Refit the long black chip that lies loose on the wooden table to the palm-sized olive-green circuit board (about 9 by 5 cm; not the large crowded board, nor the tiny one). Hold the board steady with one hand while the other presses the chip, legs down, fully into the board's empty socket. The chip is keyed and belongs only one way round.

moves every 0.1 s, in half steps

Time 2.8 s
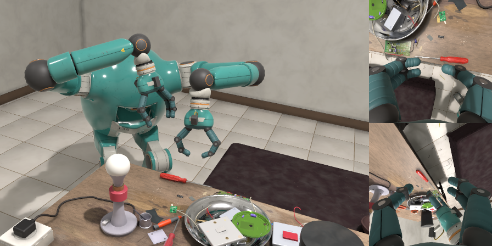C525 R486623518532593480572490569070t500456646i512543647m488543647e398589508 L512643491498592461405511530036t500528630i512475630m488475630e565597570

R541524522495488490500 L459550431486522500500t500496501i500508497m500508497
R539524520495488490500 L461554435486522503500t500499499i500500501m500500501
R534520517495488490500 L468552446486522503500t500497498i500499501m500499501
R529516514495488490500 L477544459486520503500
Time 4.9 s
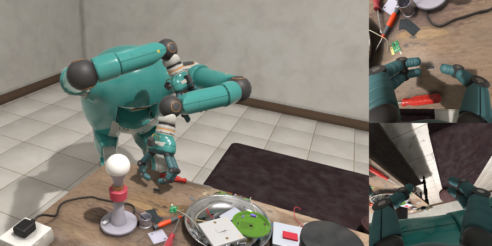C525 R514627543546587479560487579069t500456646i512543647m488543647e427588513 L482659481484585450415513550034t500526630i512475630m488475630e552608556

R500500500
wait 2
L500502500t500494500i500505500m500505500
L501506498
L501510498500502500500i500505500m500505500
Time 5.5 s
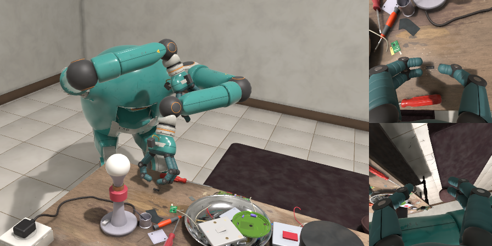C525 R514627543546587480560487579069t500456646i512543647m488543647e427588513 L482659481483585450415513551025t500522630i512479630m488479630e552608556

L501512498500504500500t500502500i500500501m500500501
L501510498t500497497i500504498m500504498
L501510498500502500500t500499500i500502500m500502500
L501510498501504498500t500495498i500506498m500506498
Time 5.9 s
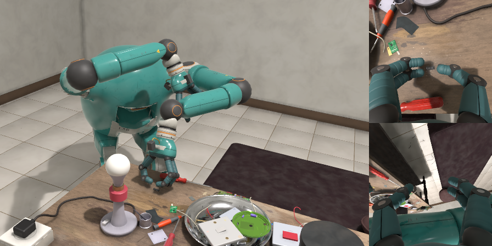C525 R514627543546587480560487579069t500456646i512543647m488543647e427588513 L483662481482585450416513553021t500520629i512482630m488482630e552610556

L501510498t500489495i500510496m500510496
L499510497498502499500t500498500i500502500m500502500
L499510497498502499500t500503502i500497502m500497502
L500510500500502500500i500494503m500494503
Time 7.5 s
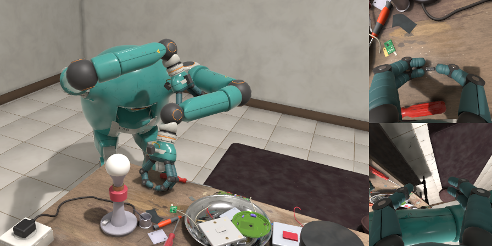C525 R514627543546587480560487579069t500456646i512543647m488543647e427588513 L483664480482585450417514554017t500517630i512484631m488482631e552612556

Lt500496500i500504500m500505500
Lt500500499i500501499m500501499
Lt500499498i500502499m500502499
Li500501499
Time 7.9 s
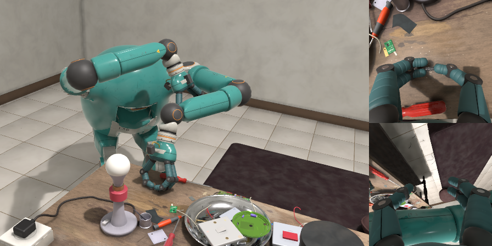C525 R514627543546587480560487579069t500456646i512543647m488543647e427588513 L483664480482585450417514554012t500515629i512487630m488485630e552612556

L500502500t500497498i500502499m500503499
hold
L500504500t500498499i500501500
hold
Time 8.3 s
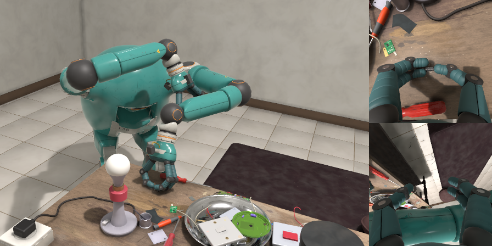C525 R514627543546587480560487579069t500456646i512543647m488543647e427588513 L483664480482585450417514554011t500515629i512489629m488485630e552612556

hold
hold
hold
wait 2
L500496500
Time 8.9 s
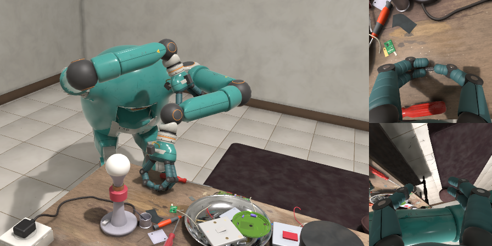C525 R514627543546587480560487579069t500456646i512543647m488543647e427588513 L483664480482585450417514554011t500515629i512489630m488485630e552612556

L502488501
L507476500m500504499
L517466499497500501500t500498500m500503499
L538466501496498502500t500499500
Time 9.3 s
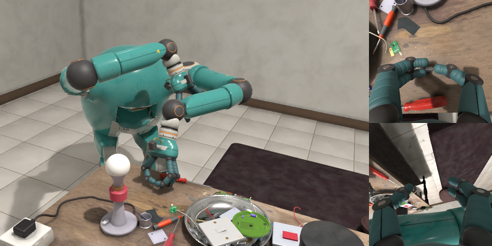C525 R514627543546587480560487579069t500456646i512543647m488543647e427588513 L485660480482585450417514554011t500515629i512489630m488485631e553610557

L557470501
L573478502499498502500
R502502497 L583486501497498501500t500498499
R508510484 L590492501496498502500
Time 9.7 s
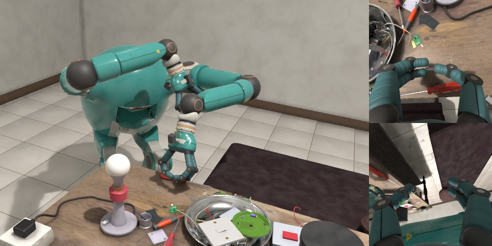C525 R514627543546587480560487579069t500456646i512543647m488543647e427588513 L499655480482583448416515552011t500515629i512489630m488485631e563609565

R517520466 L590496501496498502500
R527530446 L589498503497498501500e541500543
R533538433 L589502503497498501500e537498543
R535542427 L590502501497496501500
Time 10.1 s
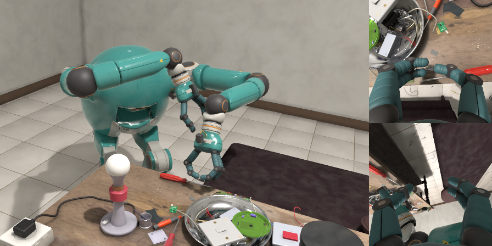C525 R519633532545587480560487579069t500456646i512543647m488543647e427594510 L519654480481582445415515551011t500515629i512489630m488485631e572609574

R535542427 L590504501
R535542427 L588506500497498501500
R536540430 L587508501496498502500
R531534437e508522498 L577506502496498502500
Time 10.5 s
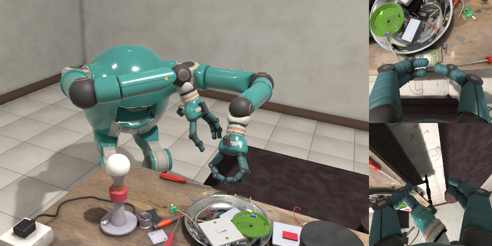C525 R527642516545587480560487579069t500456646i512543647m488543647e429602509 L538655480482580443414515549011t500515629i512489630m488485631e578611583

R525528450 L561506501497498501500
R517520463 L542508501497498501500
R512514474 L529508500
R506506487 L516506501
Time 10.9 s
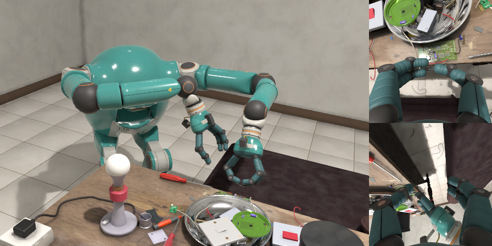C525 R531647508545587480560487579069t500456646i512543647m488543647e431605509 L548657480482579441413515548011t500515629i512489630m488485631e581613586

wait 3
R500500500
hold
hold
L491502487500498500500
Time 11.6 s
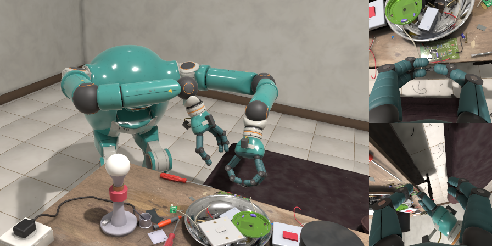C525 R531647507545587480560487579069t500456646i512543647m488543647e431605509 L549657480482579441413515548011t500515629i512489630m488485631e581613587

L483504475
L478506467
L479506465500498500500e478500467
L482510469e481500474
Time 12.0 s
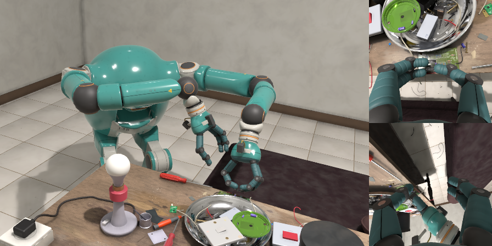C525 R531647507545587480560487579069t500456646i512543647m488543647e431605509 L545658474482579441413515546011t500515629i512489630m488485631e577614580

L485512476
L491514487
L498510496
L500506500
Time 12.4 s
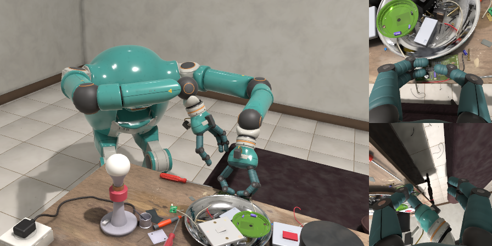C525 R531647507545587480560487579069t500456646i512543647m488543647e431605509 L543661471483579441413515546011t500515629i512489630m488485631e575615577

hold
hold
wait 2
L502500501
L503500502
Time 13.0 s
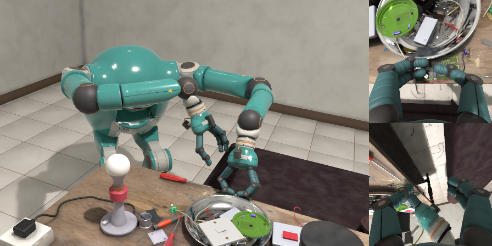C525 R531647507545587480560487579069t500456646i512543647m488543647e431605509 L543661471483579441413515546011t500515629i512489630m488485631e575615577

hold
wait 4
L500498500t500499500m500502499
L500494500t500501500m500501500
L500486500t500502500i500498500m500498500
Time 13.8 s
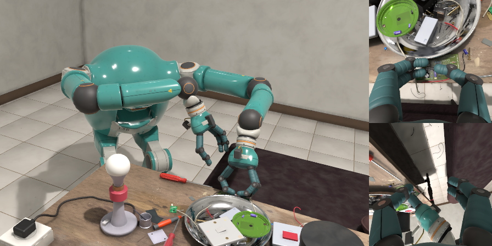C525 R531647507545587480560487579069t500456646i512543647m488543647e431605509 L543661471483579441413515546011t500515630i512489630m488485631e575615577

L502476501t500503500i500497500m500497500
L506470499498498499500t500506500i500492500m500493500
R501502498 L511470498t500513501i500484501m500486500
R506506483 L517474499499498497500t500518504i500477508m500479508
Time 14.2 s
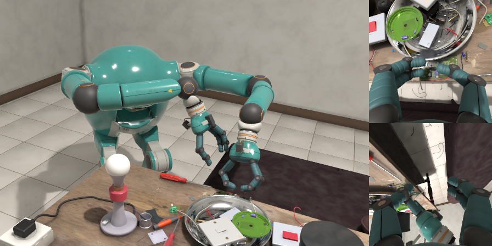C525 R531647507545587480560487579069t500456646i512543647m488543647e431605509 L544655471484579441412516545023t500521630i512482630m488479631e575613578

R513514465 L521478497499496494500t500519510i500481510m500484509
R520522446 L522486495497496493500t500514509m500489508
R525528435 L519496496499498494500i500493505m500494504
R525526440 L516502498500498496500
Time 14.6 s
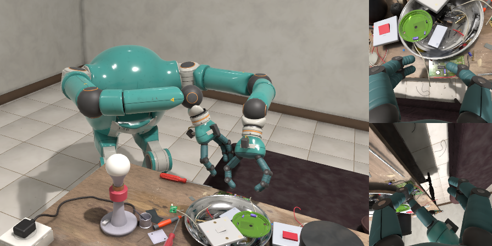C525 R534651498545587480560487579069t500456646i512543647m488543647e435609510 L548652470488578439412520543059t500540639i512463639m488463640e575611578

R520522451 L508506498499498497500
R514516464
R511512476
R505506489 L502500501
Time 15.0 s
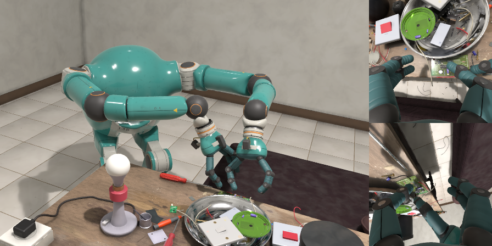C525 R538655489545587480560487579069t500456646i512543647m488543647e439613512 L550652470490578439412521542063t500541640i512460641m488460641e576611578

hold
R500500500 L500500500
hold
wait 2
R498502499501500498500
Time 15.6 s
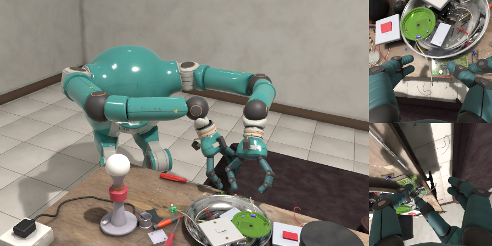C525 R539656488545587480560487579069t500456646i512543647m488543647e439613512 L550652470490578439412521542063t500541640i512460641m488460641e576611578

R498506496e492498497
R496510495
R498508496
R498508499
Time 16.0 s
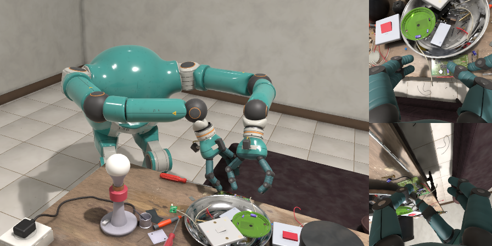C525 R538657487546587480560486579069t500456646i512543647m488543647e438613511 L550652470490578439412521542063t500541640i512460641m488460641e576611578

R500508500
R500508500
R500508500
R500508500
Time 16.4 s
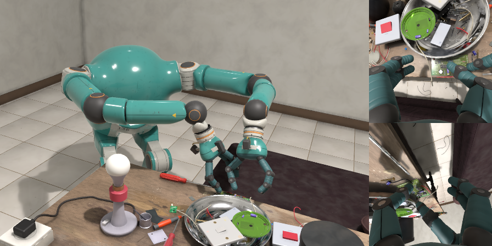C525 R538659487546587480560486579069t500456646i512543647m488543647e438614511 L550652470490578439412521542063t500541640i512460641m488460641e576611578

R500508500
R500508500
R500500500
hold
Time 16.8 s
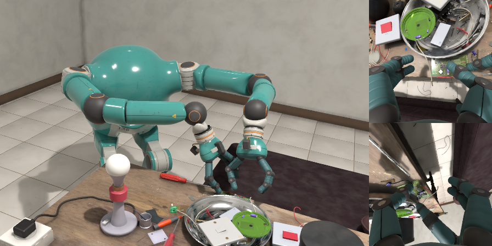C525 R538660487546587480560487579069t500456646i512543647m488543647e438614511 L550652470490578439412521542063t500541640i512460641m488460641e576611578

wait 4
R500502500
R500504500
hold
hold
R500504500t500499500
hold
R500506500
hold
hold
L507508497
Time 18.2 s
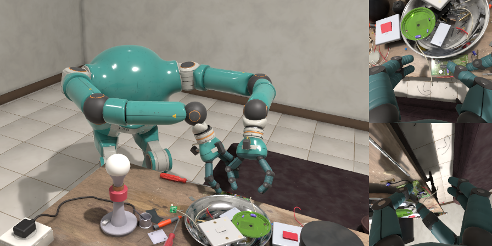C525 R538660487546586480560487579069t500456645i512543647m488543647e438614511 L550652470490578439412521542063t500541640i512460641m488460641e576611578

L512516493
L512522493
L508520495
L504516498
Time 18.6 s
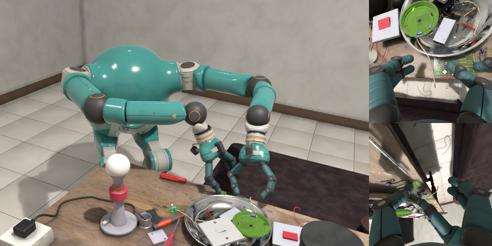C525 R538660487546586480560487579069t500456645i512543647m488543647e438614511 L552657469489578439412521542063t500541640i512460641m488460641e575613578

L503512499
L501510498
L503512499
L502516501
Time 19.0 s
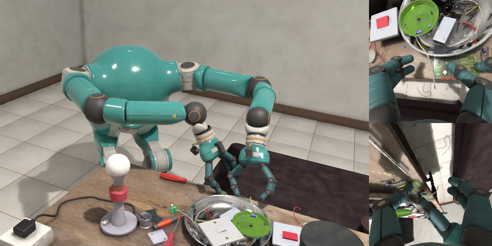C525 R538660487546586480560487579070t500456645i512543647m488543647e438614511 L552658469489578439412521542063t500540639i512460641m488460641e576614578

L502520501t500501501
R500506500 L503522499
R500508500 L504526500
L506530499t500503502
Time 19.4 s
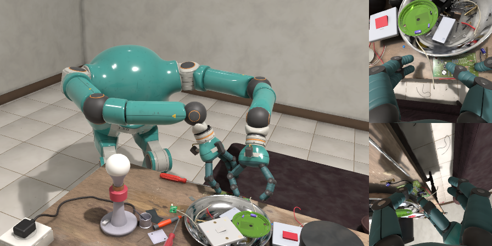C525 R538660487546586479559487579070t500456645i512543647m488543647e438615511 L552658469488578438412520542061t500539639i512460641m488460641e576615578

L506534499t500504502
L506538499
R501508498 L506540499t500505502
L507540500t500506503
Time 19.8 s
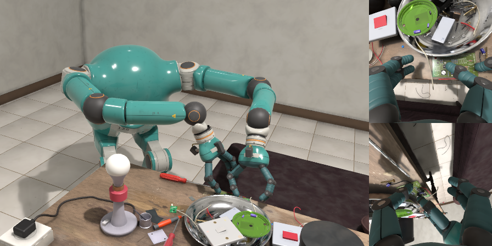C525 R538660488546586479560487579070t500455645i512543647m488543647e438615511 L552658469487577438411519542061t500538638i512460641m488460641e576615578

hold
Lt500507503
R502510497 Lt500508503
L506538499t500508503
L506526499t500508504
R501508498 L506512499t500509504
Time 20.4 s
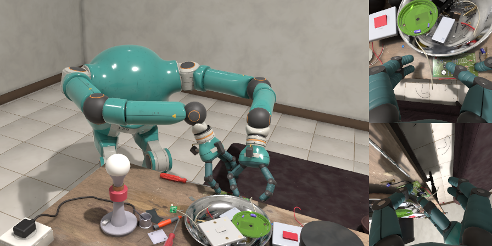C525 R538660487546586479560487579070t500456645i512543647m488543647e438615511 L552658469487578438411519542062t500539640i512460641m488460641e576615578

R501504498 L503490499
R502498501 L500468504
R492480516 L499446513t500503500
R483458537 L502436523t500496498
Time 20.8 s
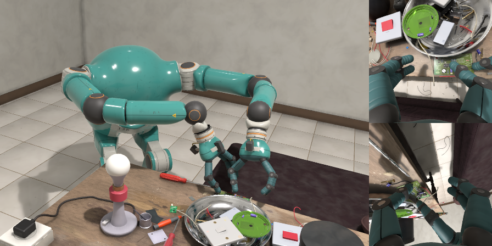C525 R537658489546587480560487579070t500455646i512543647m488543647e437614511 L552652470489579439412521542070t500547643i512460641m488460641e576612579

R474446552t500501500 L501440532t500494497
R468446565 L504450538t500495498
R465448573e467462493 L506464539
R464452574e472462496 L505474537
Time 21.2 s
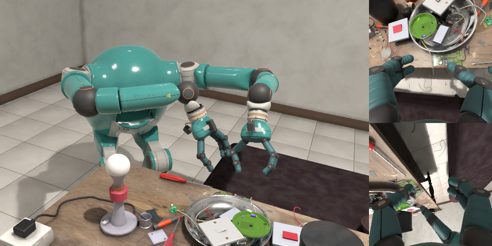C525 R531647502546586480560487579070t500456646i512543647m488543647e430606508 L553641478490578439412521542064t500541640i512460641m488460641e579607585

R469462563e479468499 L503482528
R476472549 L503488518
R485486526 L502496508
L501500503
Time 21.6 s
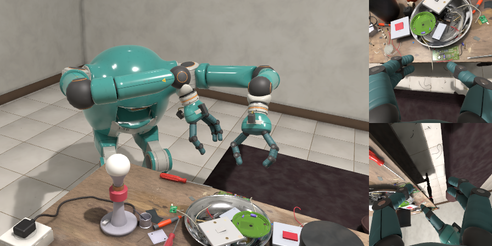C525 R526640512546586480560487579070t500456646i512543647m488543647e427601508 L554638482490578439412521542064t500541640i512460641m488460641e581606589

R500500500
hold
hold
hold
